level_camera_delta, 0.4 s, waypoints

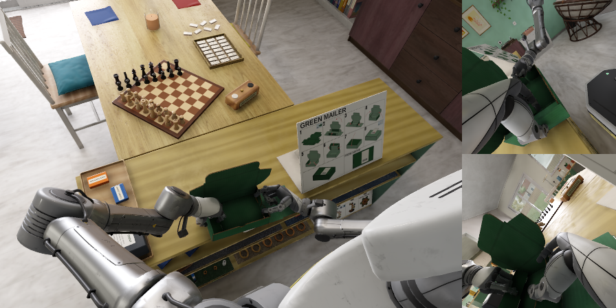R 164 968 476, -94 3 -34, -33 8 94, 31, tips 13 17 134, 18 82 136, 6 47 78, -11 44 70. L -11 988 403, 3 100 1, -94 3 -34, 17, tips 15 -28 133, 17 -76 134, 7 -47 76, -11 -44 67. Base. Camera 1779, 5 82 58, 100 -6 0

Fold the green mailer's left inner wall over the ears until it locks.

R501506500500500500504t500499500i498505500m500500499r500500500 L496504499499500503493t498495499i500507499m500500500r500500500 B500500500
